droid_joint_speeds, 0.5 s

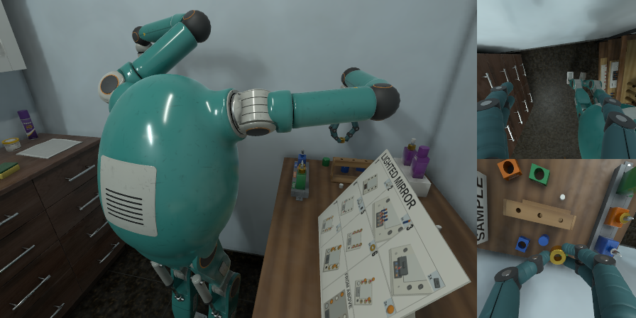R joints 68 84 -49 89 93 -93 -95, 478 -444 166, -1 0 -100, -44 90 0, 16, tips 0 -17 145, 12 16 146, -12 17 146. L joints 154 -9 114 132 -127 -82 7, 282 330 319, 0 0 -100, 0 -100 0, 126, tips 0 75 145, 12 -74 147, -12 -74 147. Torso joints 465. Base. Camera -564 -470 559, 81 38 -45, 42 -91 -3

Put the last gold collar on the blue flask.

[0.09, -0.13, 0.04, 0.44, 0.00, -0.09, -1.26, 0.98, 0.000, 0.000, 0.000, 0.000, 0.000, 0.000, 0.000, 0.000, 0.000, -0.01, 0.00, 0.00, 0.00, 0.00, 0.00, 0.00, 0.00, 0.000, 0.000, 0.000, 0.000, 0.000, 0.000, 0.000, 0.000, 0.000, 0.001, 0.000, 0.000, 0.000]
